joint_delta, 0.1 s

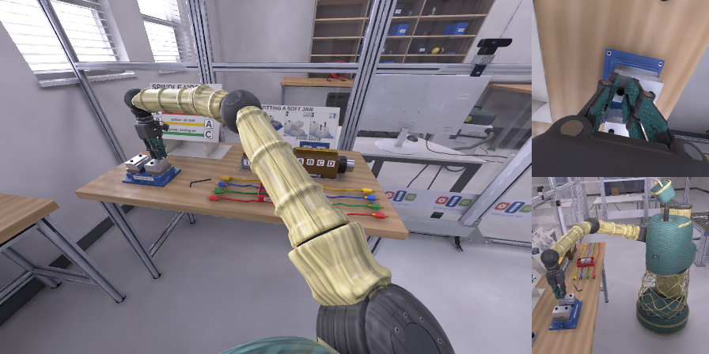R joints 115 17 55 50 126 87 -9, 988 -185 112, -1 0 -100, -54 84 0, 18. Torso joints 412. Base. Head -42 34. Camera 117 -60 480, 62 -55 -56, -67 -74 0

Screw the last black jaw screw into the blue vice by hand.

R490506531500472512263500 B500500500
